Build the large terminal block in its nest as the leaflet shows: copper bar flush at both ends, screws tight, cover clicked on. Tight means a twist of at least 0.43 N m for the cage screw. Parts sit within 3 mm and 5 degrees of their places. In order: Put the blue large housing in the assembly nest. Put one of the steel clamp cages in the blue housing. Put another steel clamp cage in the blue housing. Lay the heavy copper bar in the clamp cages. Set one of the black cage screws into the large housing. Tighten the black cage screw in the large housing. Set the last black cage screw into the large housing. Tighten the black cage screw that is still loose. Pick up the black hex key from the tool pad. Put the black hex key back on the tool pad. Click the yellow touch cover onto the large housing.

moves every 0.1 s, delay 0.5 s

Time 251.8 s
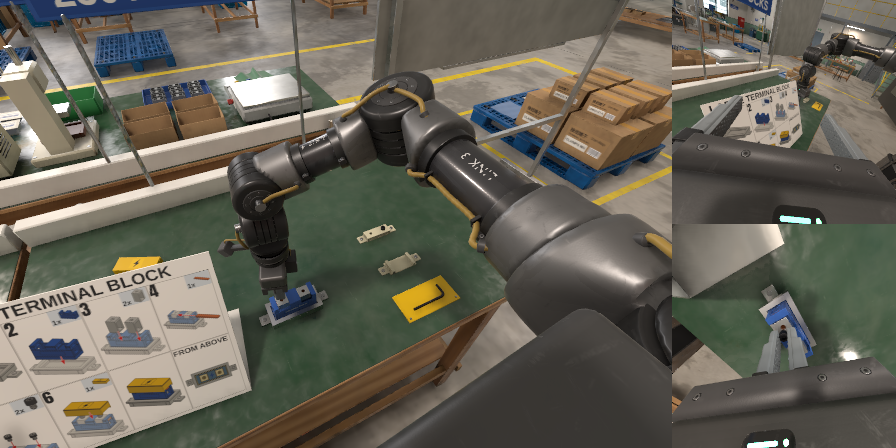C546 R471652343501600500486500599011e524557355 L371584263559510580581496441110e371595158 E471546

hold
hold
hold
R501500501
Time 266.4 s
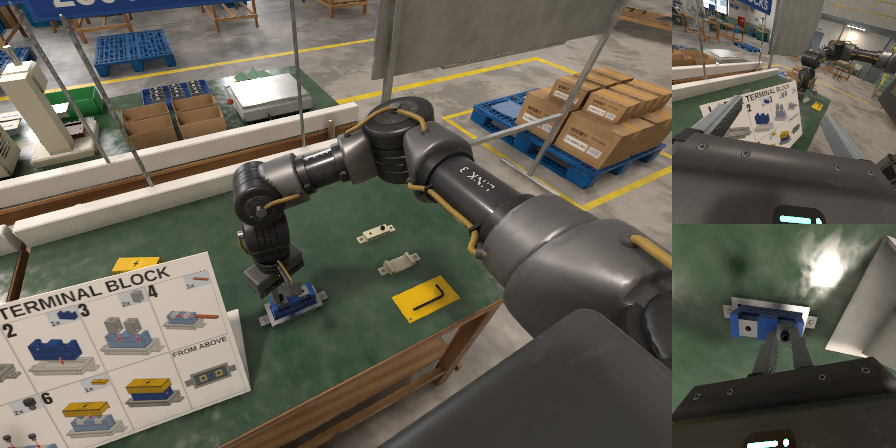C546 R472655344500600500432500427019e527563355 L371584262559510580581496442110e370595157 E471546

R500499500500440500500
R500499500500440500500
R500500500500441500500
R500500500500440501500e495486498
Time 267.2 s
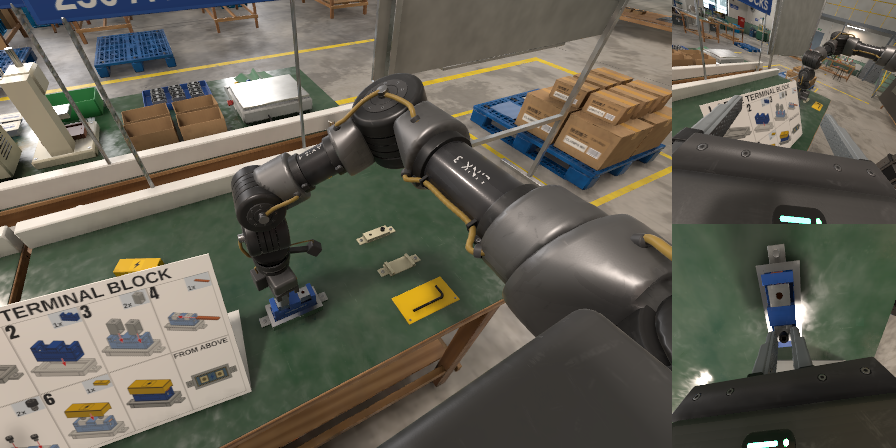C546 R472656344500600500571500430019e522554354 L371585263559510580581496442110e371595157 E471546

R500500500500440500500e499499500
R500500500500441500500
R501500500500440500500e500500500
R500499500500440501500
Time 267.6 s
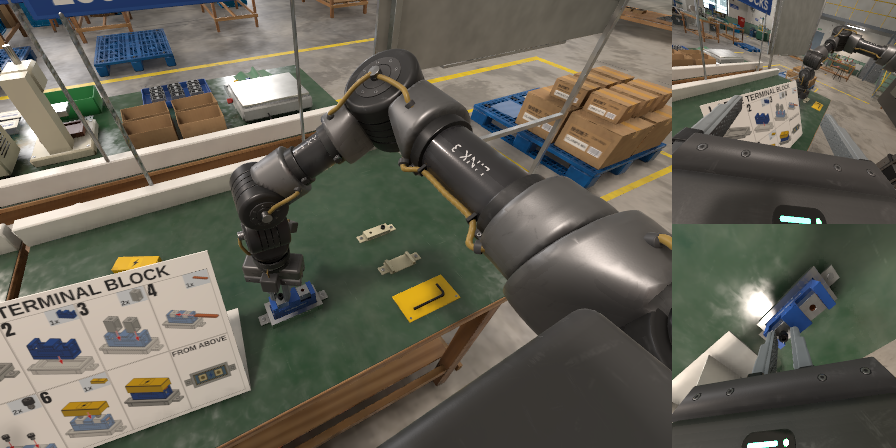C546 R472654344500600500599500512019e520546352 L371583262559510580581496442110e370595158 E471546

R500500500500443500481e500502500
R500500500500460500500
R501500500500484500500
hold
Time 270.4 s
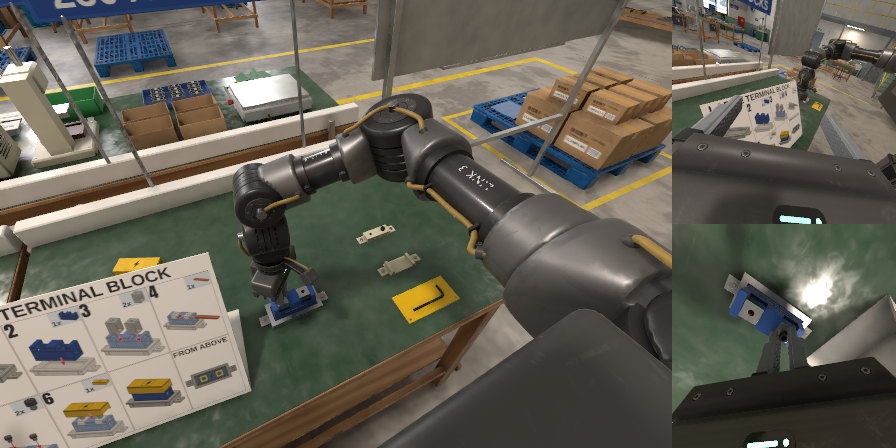C546 R472655344500600501452500412012e526563355 L371584262559510580581496442110e370595157 E471546

R501500501500500500507
hold
R500500499500499500500
R499500499500498500500
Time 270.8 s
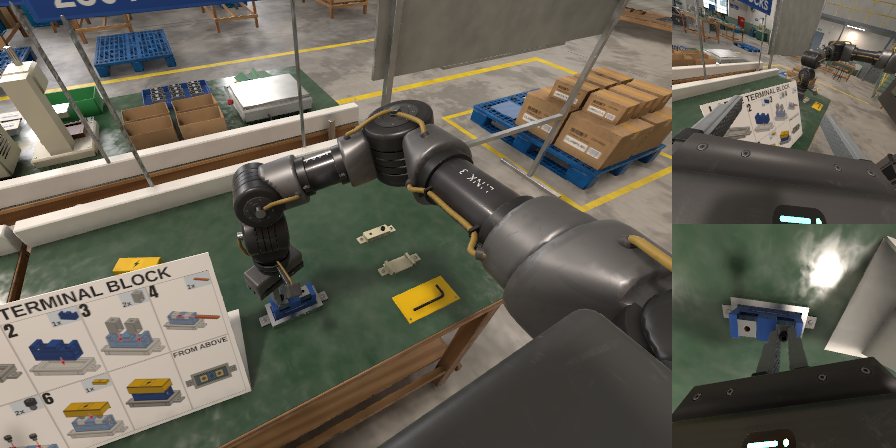C546 R472655344500600500431500427012e527564355 L371584262559510580581496442110e370595157 E471546

R499499500500479500500
R500499500500456500500e496489500
R500500500500444500500
R500500500500441500500
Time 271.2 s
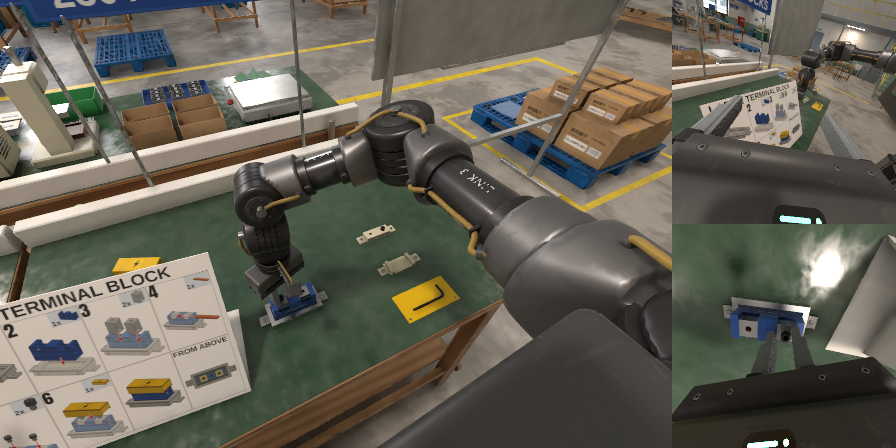C546 R472656344500600500431500427019e527564355 L371584262559510580581496442110e370595157 E471546

R500500499500441500500e495486499
R501500500500439500500
R500499500500440500500
R500499500500441500500
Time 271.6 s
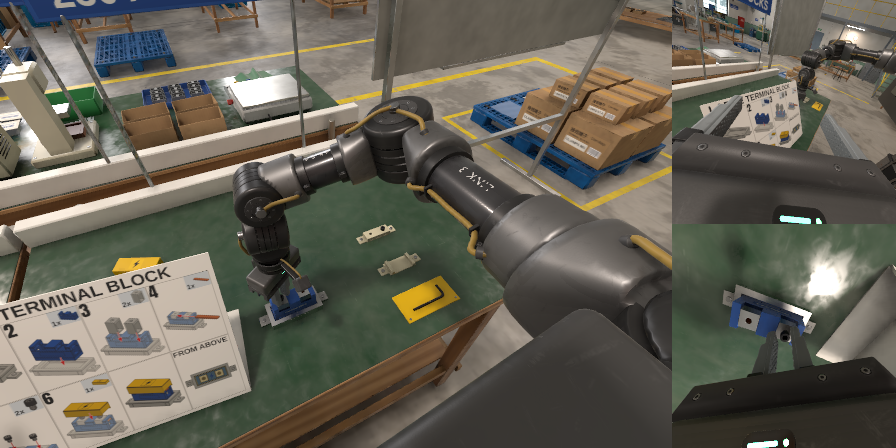C546 R472656344500600500458500409019e526562355 L371584262559510580581496442110e370595157 E471546

R500500500500440500500e492484498
R500500500500441500500
R500500500500440500500
R501500500500440500500
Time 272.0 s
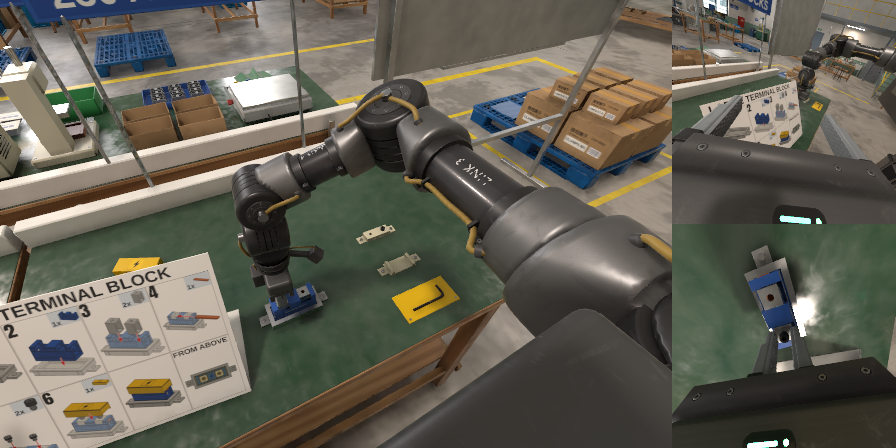C546 R472656344500600500555500416019e523556354 L371584263559510580581496442110e370595157 E471546

R501499500500441501500e497492498
R500499500500441501500
R500500500500441500500e500500500
R500500500500440500500
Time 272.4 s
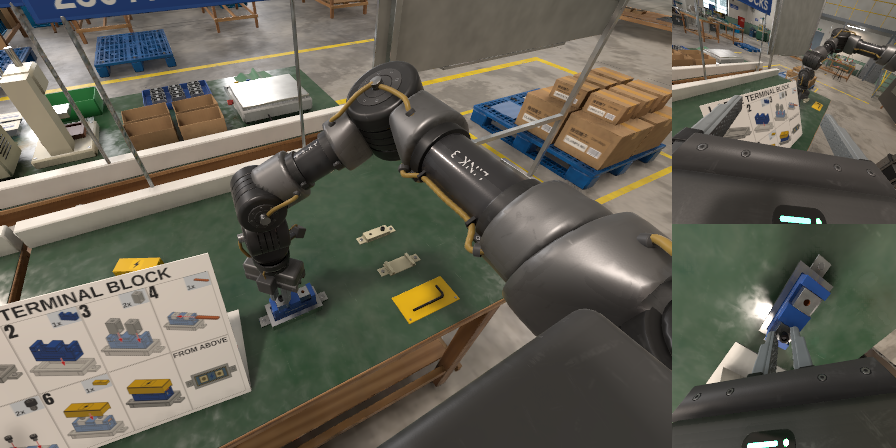C546 R472656344500600500600500491019e520550353 L371585262559510580581496442110e370595157 E471546

R501501500500440500500e500502500
R500499501500442500481
R501500500500460500500e500501500
R500499500500484500500
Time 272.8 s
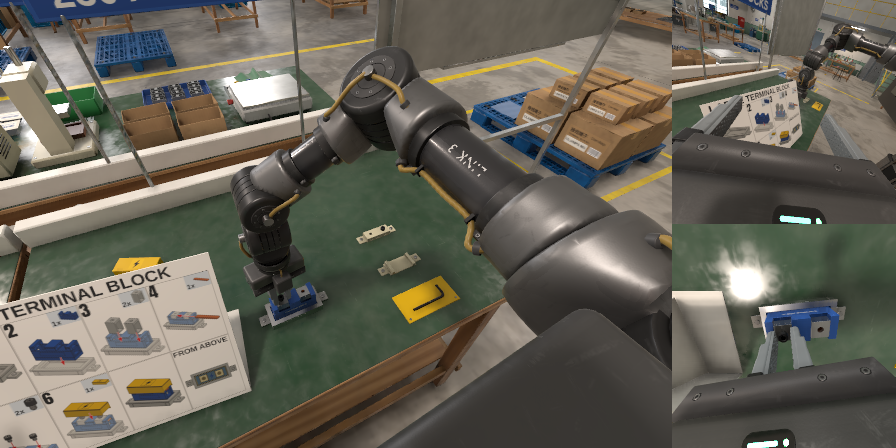C546 R472655344500600500570500571019e519547352 L371584262559510580581496442110e370595157 E471546

hold
R500500500500502500500
R500500500500520500500
R500500500500544500500
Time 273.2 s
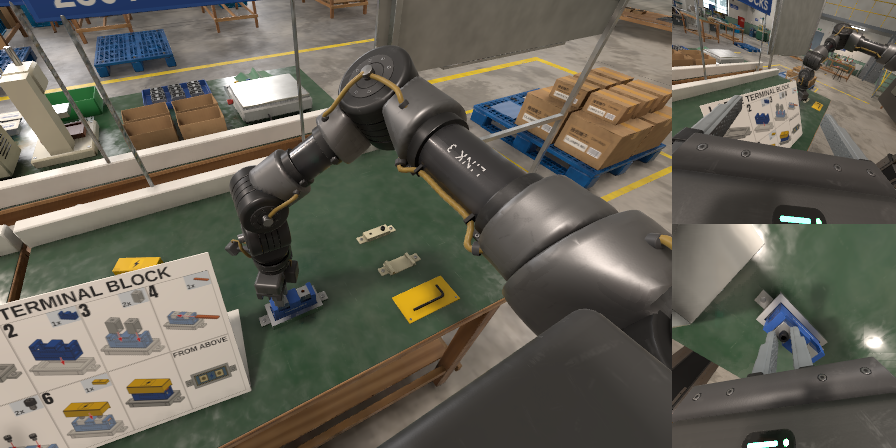C546 R472655344500600500492500600013e518546352 L371584262559510580581496442110e370595157 E471546

R500500500500556500500
R500500500500560500500
R500500500500560500500e507512503 Le500499500
R500500500500560500500
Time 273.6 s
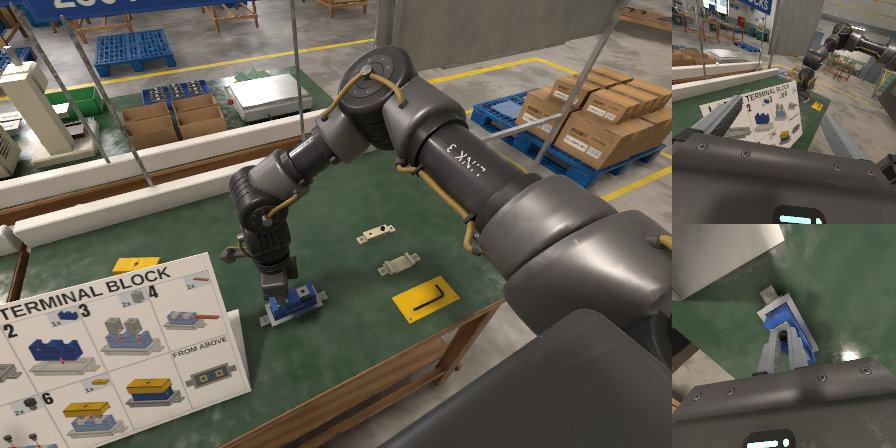C546 R472655344500600500490500600012e519548352 L371584262559510580581496442110e370595157 E471546

R500500501500560500500
R501500501500559500500
R501500501500560500500e503511501
R501501500500560499500
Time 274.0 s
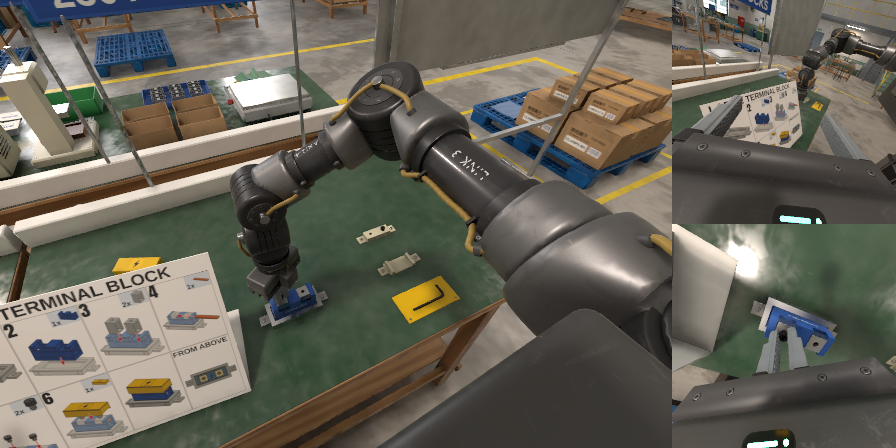C546 R472655344500600499558500581012e522553354 L371584262559510580581496442110e370595157 E471546

R501500500500559499500
R501500500501560499500e502504500
R501501501500560500500e499501500
R501500501500560500500e499497500
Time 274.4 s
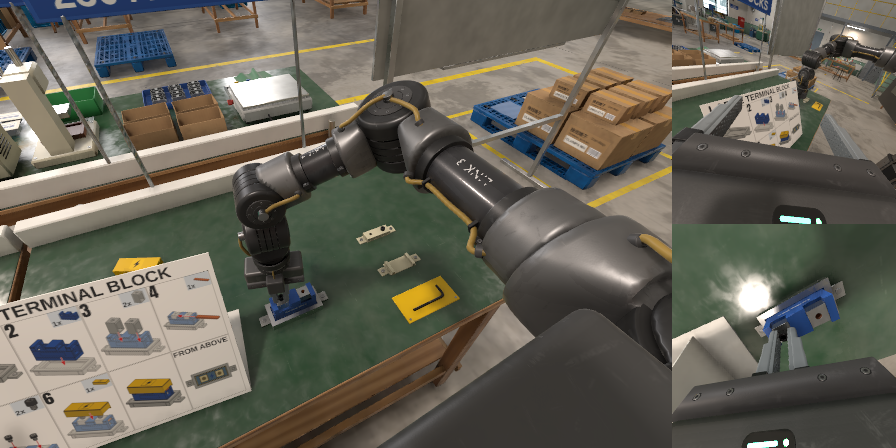C546 R472656344499600499600501494012e526560355 L371584263559510580581496442110e371595157 E471546

R501500501500560500500e500498500
R502500500500559499500e499497500
R502500500500560499500
R502500500500558499500e500507499
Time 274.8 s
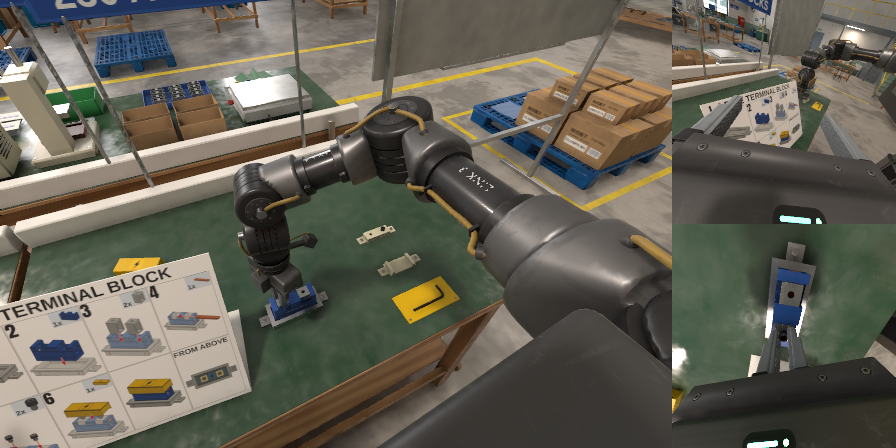C546 R472655344499600500558500418012e526562355 L371584262559510580581496442110e370595157 E471546

R501500500500539500500
R501501500500516500500
hold
hold
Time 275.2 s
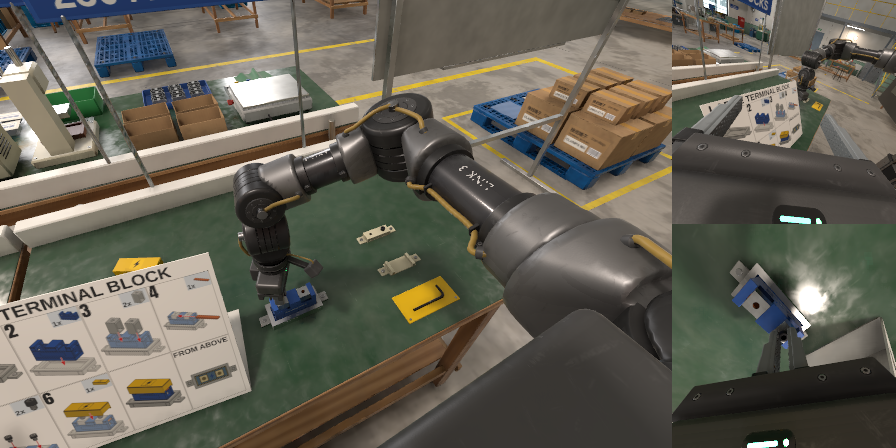C546 R472655344499600500472500404012e526562355 L371584262559510580581496442110e370595157 E471546

R501500500500499500510
R501500500500499500507
hold
hold
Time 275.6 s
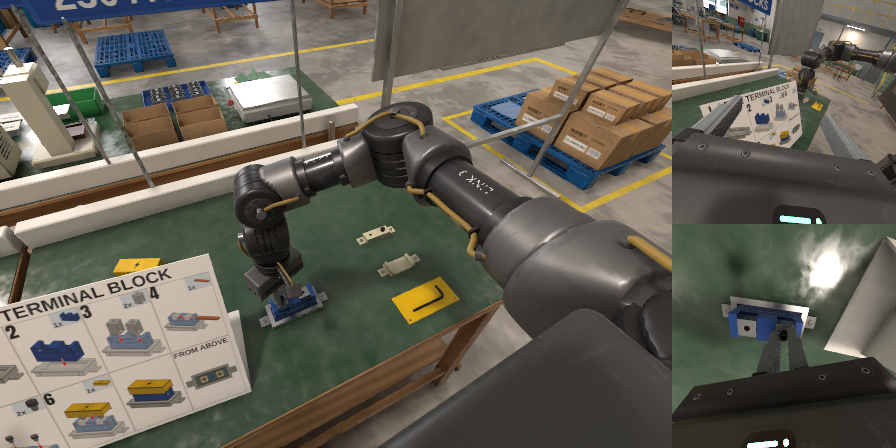C546 R471656344500600500431500427012e526565355 L371585263559510580581496442110e370595157 E471546

R500500500500499500500
R500500500500480500500
R500500500500456500500
R500499500500443500500e495487500
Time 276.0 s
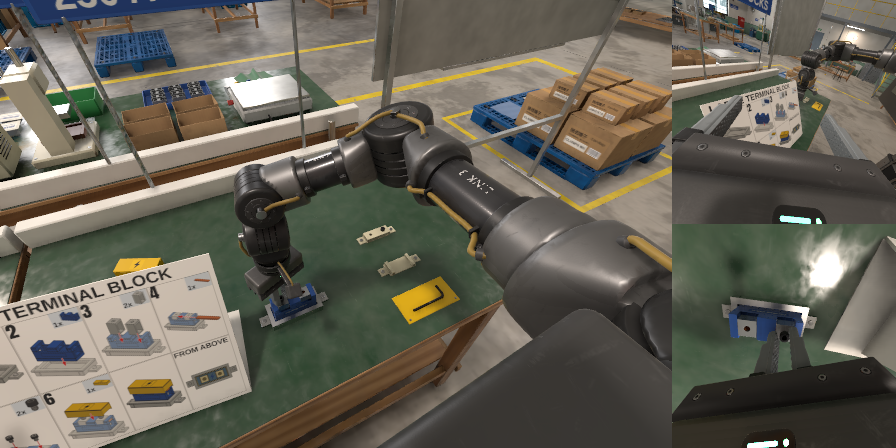C546 R472656344500600500432500427019e527565354 L371585262559510580581496442110e370595157 E471546

R500500499500441500500
R500500500500440500500e493485499
R500500500500440500500
R500499500500440500500
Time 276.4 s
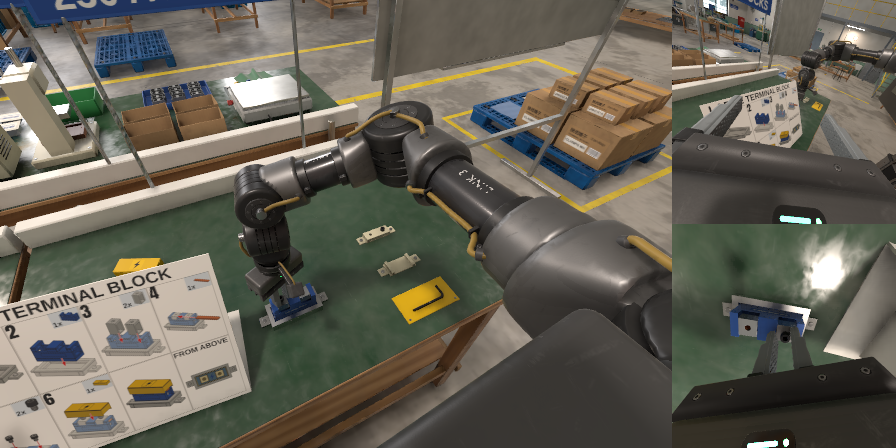C546 R472657344500600500449500414019e526563355 L371585263559510580581496442110e371595157 E471546

R500499500500440501500e495485499
R500500500500440500500
R500500500500441500500
R500500500500441500500
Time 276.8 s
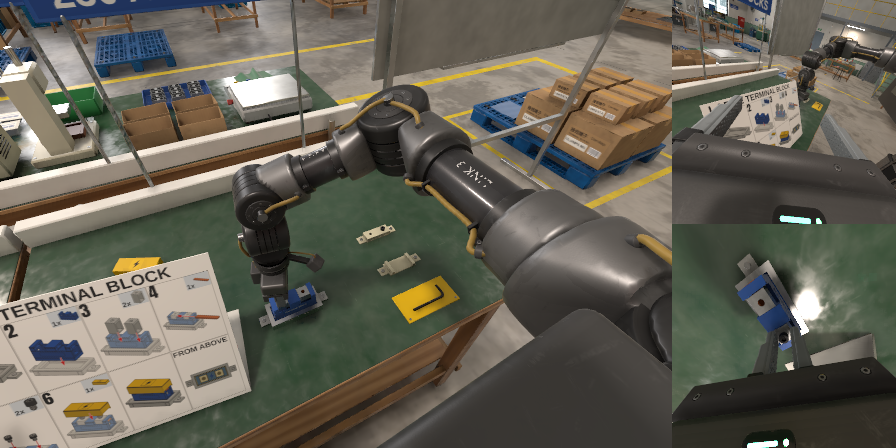C546 R472656344500600500534500406019e524557354 L371584262559510580581496442110e370595157 E471546

R500499500500440500500
R501500500500440500500e496492498
R501500500500440500500
R500500499499440500500e501499501
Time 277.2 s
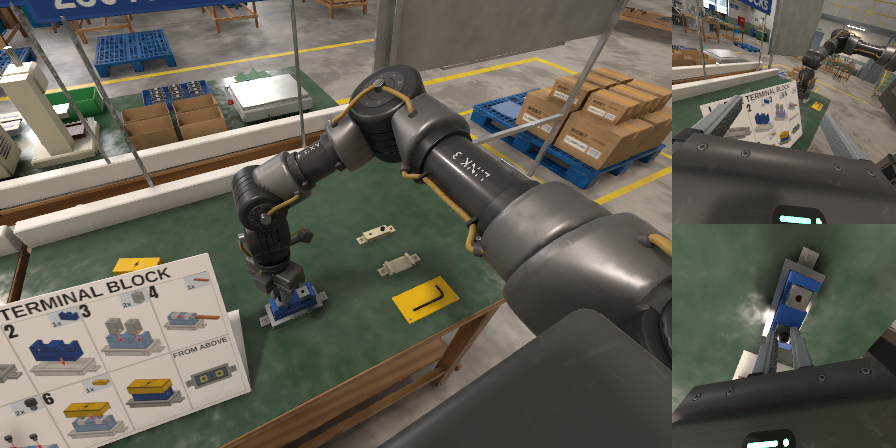C546 R472656344500600500595500468019e521551353 L371584262559510580581496442110e370595157 E471546

R500499500500440500500
R501500501500440501500e502500501
R500500500500442500481e503503502
R500500500500460500500
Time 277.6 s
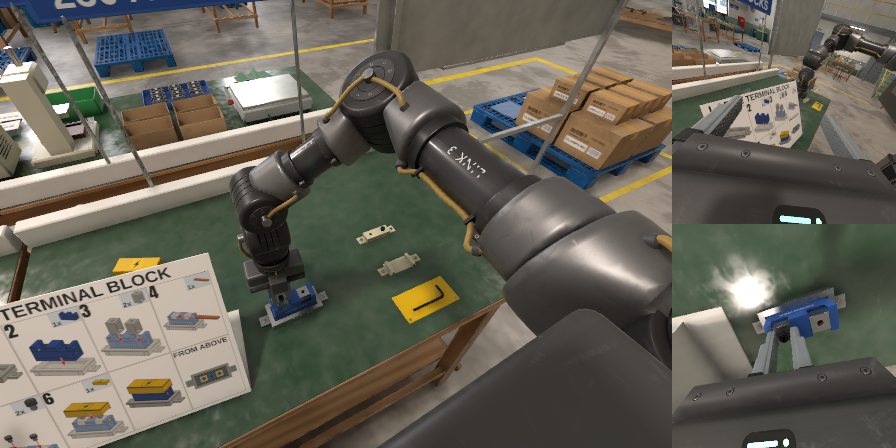C546 R472656344500600500584500554019e518547352 L371584263559510580581496442110e370595157 E471546

R500500500
R500500500500497500500
R500500500500501500500
R500500500500520500500
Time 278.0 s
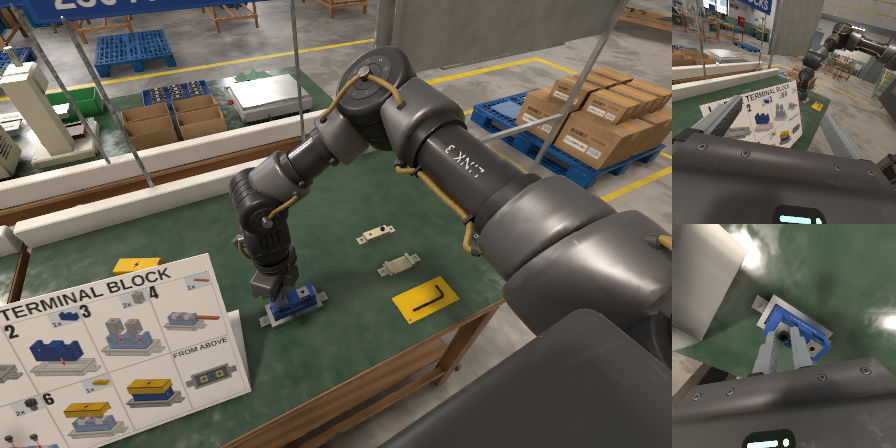C546 R472656344500600500510500599019e519548352 L371585263559510580581496442110e371595157 E471546

R500500500500544500500
R500500500500557500500
R500500500500559500500
R500500501500560500500
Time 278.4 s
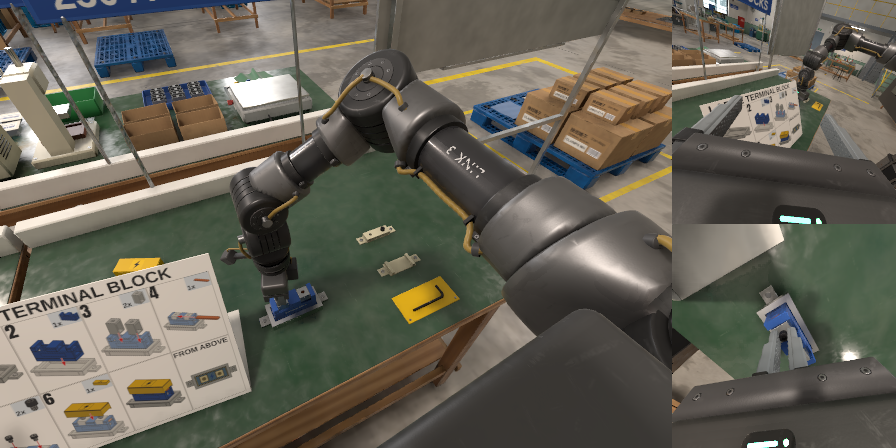C546 R472656344500600500485500599011e519548352 L371585263559510580581496442110e370595157 E471546

R500500501500560500500
R501500501500559500500
R501501500501560500500e504512501
R501501500501559500500
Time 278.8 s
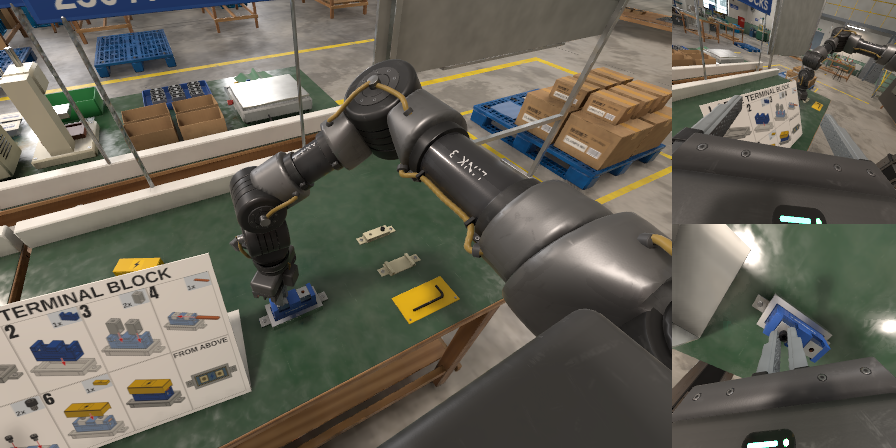C546 R472656344500600500549500587011e522554354 L371585262559510580581496442110e370595157 E471546

R501500501500560500500
R501500501499561500500e501507500
R501500501500560499500e500499500
R501500501500559499500e498499500
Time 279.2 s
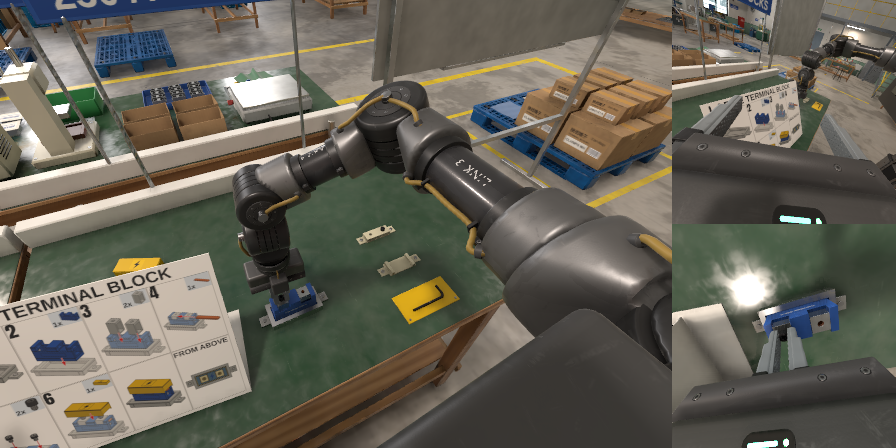C546 R472656344500600499599501516011e525560355 L371585263559510580581496442110e371595157 E471546

R501500500500560499500e500498500
R502500500500559499500e497498499
R502501500500560499500e497498499
R502501500500559500500
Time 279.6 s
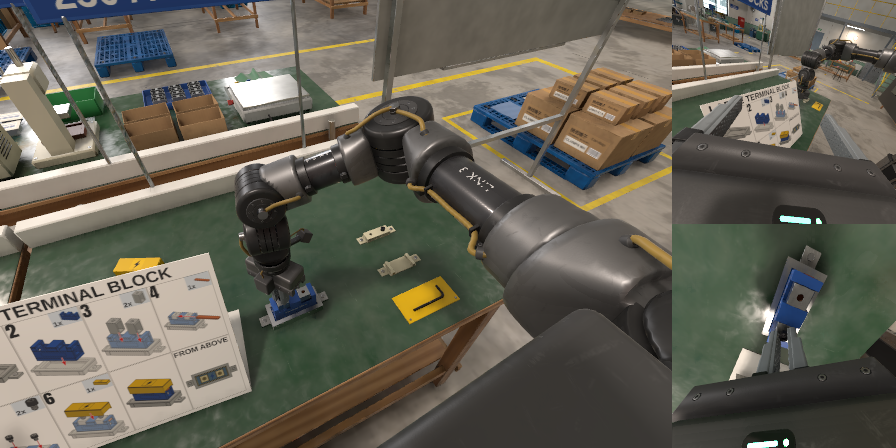C546 R472656344499600500574500433011e526563355 L371585262559510580581496442110e370595157 E471546

R502500500500559500500e499501500
R502500500500539499500
R501500500500516499500
hold
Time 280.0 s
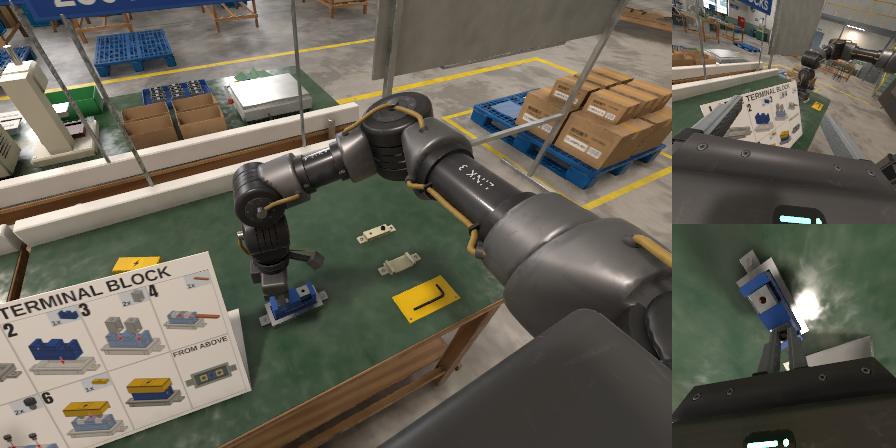C546 R472656344500600500495500400011e526562354 L371584262559510580581496441110e371595157 E471546

R501500500500500500500
R502500500500500500510
R502500500500500500507
hold
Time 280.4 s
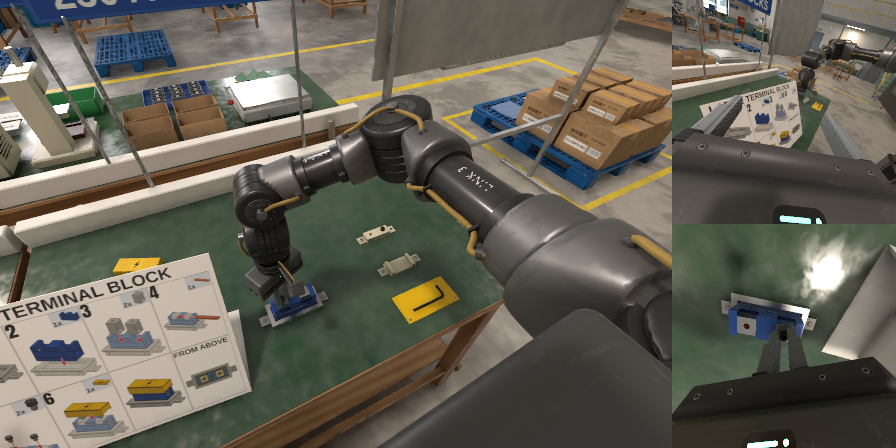C546 R472656344500600500432500426011e526563354 L371585262559510580581496442110e371595157 E471546

R500500500
R499500500500498500500
R499500500500480500500
R500500500500456500500e496489500
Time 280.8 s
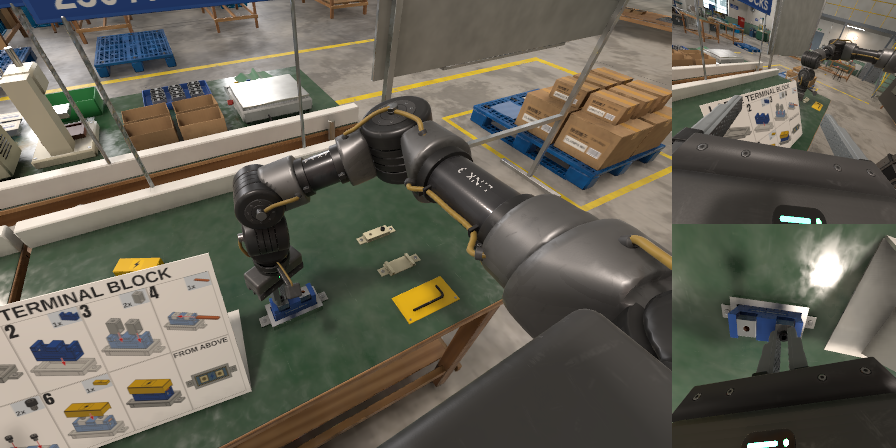C546 R472656344500600500432500427014e526563355 L371585262559510580581496442110e371595157 E471546

R500500500500443500500
R500499499500440500500
R500499500500440500500e493484498
R501500500500440500500
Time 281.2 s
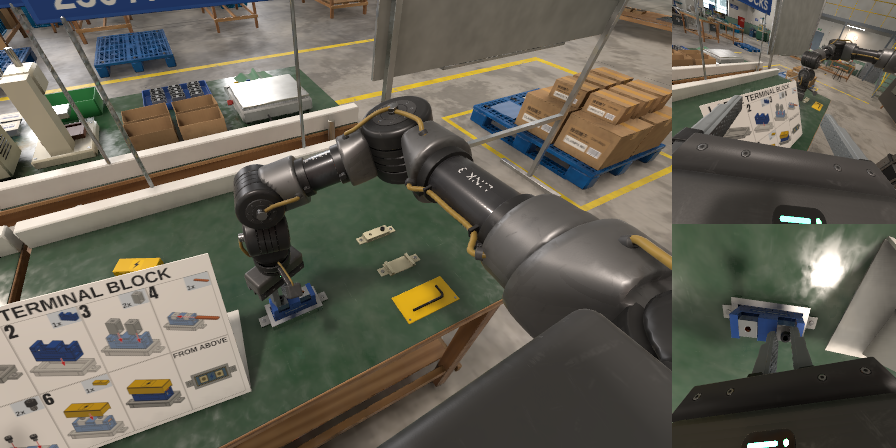C546 R472657344500600500435500424018e526563355 L371585262559510580581496442110e370595157 E471546

R500500500500441500500
R501500500500440500500
R500499500500441501500e493483497
R500500500500440501500
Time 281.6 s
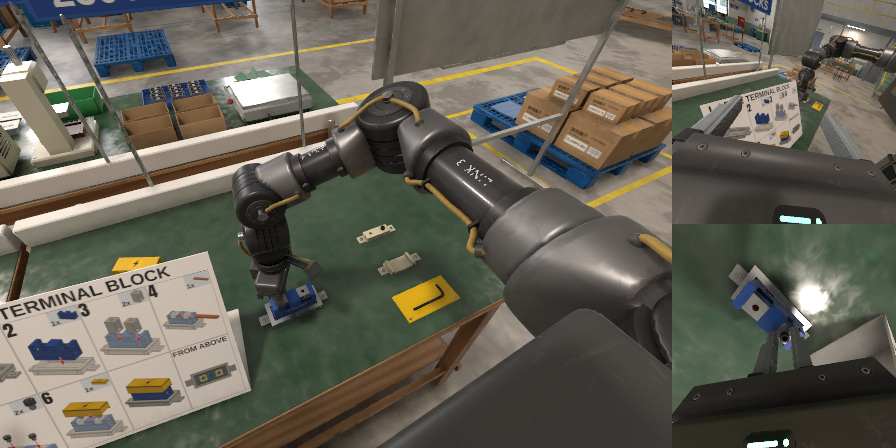C546 R472656344500600500513500401018e523556354 L371584262559510580581496442110e370594157 E471546

R500500500500440500500e494492497
R500499500500441500500
R501500500500440500500e500501500
R501500500500440500500
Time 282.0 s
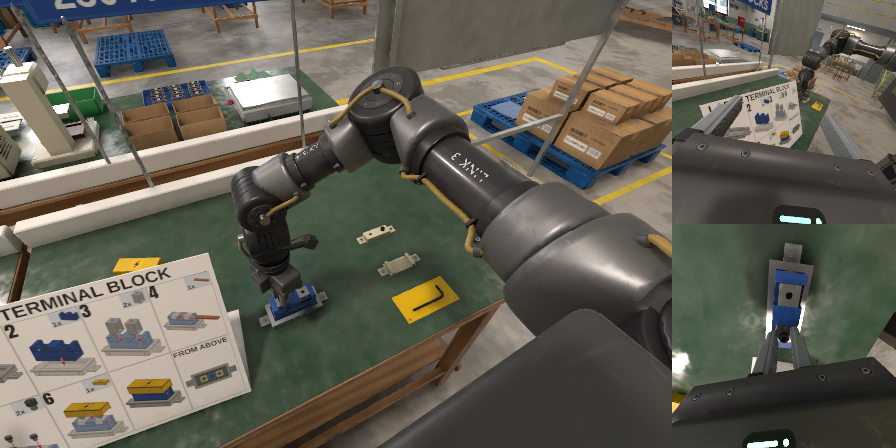C546 R472656344500600500585500448018e521550353 L371585262559510580581496442110e370595157 E471546

R501500500500440500500e500502500
R500499500500439501500e501503500
R500500500500440501500e502501501
R500500500500441500481
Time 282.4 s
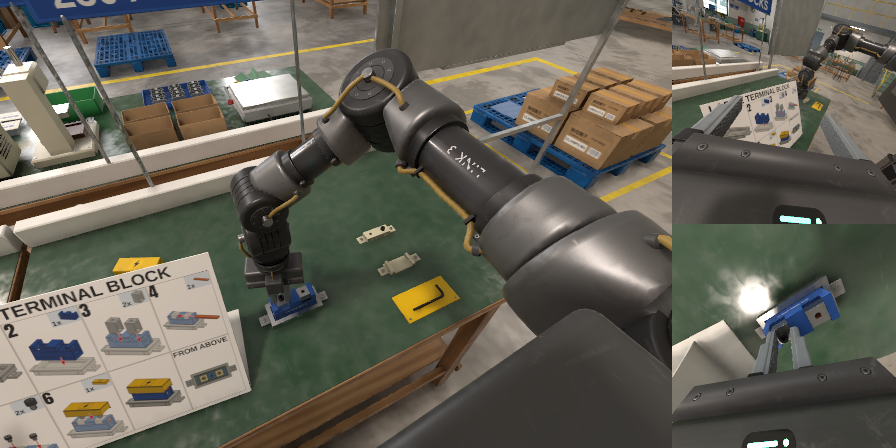C546 R472656344500600500594500534018e519547352 L371584262559510580581496442110e370595157 E471546

R500500500500460500500e498499499
R500500500500484500500
hold
R500500500500502500500
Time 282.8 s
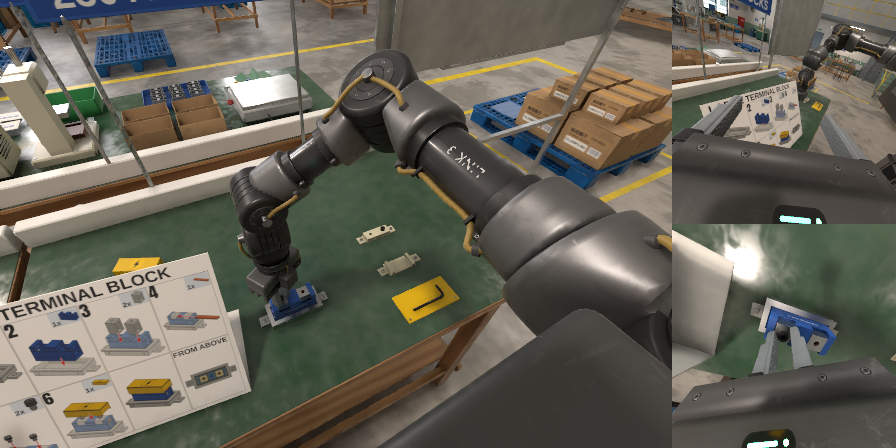C546 R472656344500600500532500595018e519547352 L371584262559510580581496442110e370595157 E471546

R500500500500521500500
R500500500500544500500
R500500500500556500500
R501500500500559500500
